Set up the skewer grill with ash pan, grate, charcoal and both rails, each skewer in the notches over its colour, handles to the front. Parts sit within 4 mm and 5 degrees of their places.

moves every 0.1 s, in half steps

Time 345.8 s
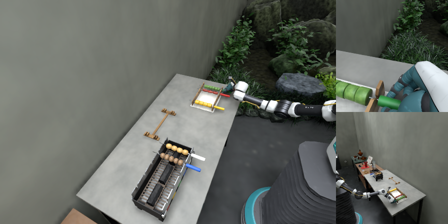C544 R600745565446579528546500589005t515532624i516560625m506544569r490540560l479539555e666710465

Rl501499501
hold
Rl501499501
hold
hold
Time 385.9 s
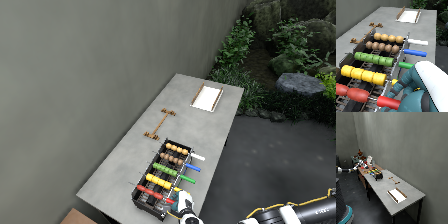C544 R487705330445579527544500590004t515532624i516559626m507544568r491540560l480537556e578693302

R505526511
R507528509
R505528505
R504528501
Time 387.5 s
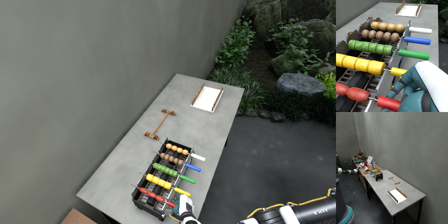C544 R487718332445579527545500589011t514528624i515563626m507544568r491540560l479538556e580699304

Ri500514500r500501503
Rt501494500i500509500m500500502r500501503
Rm500500502r499501503l500501501
Rm500500504r499500502
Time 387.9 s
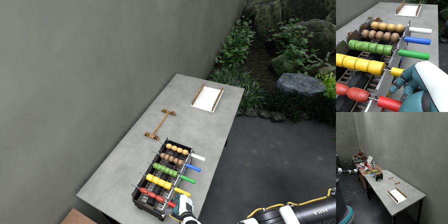C544 R487718332445579527545500589025t515519624i515574626m507544571r490541564l479538558e580699304

Rr500500502l500501501
Rr500500502l500501501
hold
Rl500500501
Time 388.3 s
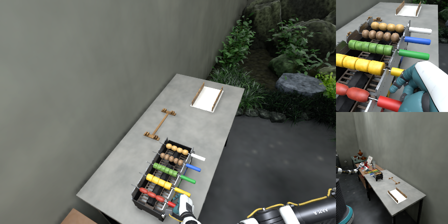C544 R487718332445579527545500589025t515519624i515574626m507544574r490541566l478539559e580699304

Rr500499501
R504484499
R504466499
R506444499
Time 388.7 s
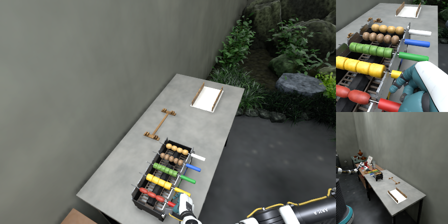C544 R487715332445579527545500589025t515519624i515574626m507544574r490540566l478539559e580698304

R510428497
R515422494
R521424491
R523438489
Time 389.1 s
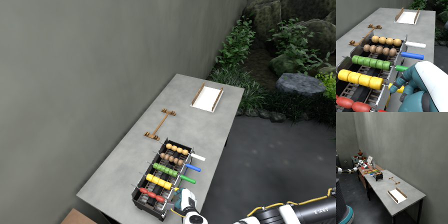C544 R490701331445579527545501589025t515519624i515574626m507544574r490540566l478539559e578695304

R519452492
R513468494
hold
hold
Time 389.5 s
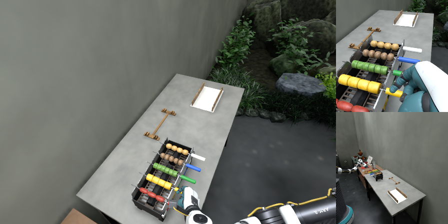C544 R492696330445579527545500589025t515519624i515574626m507544574r490540566l478539559e578694303

R504496499
hold
hold
hold
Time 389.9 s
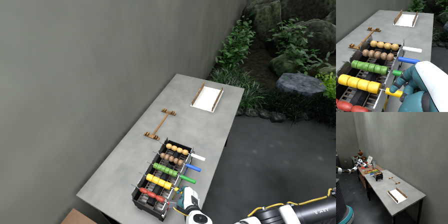C544 R492696330445579527545500589025t515519624i515574626m507544574r490540566l478539559e578694303

hold
hold
hold
hold
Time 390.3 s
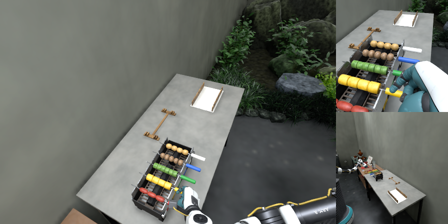C544 R492696330445579527545500589025t515519624i515574626m507544574r490540566l478539559e578694303

done
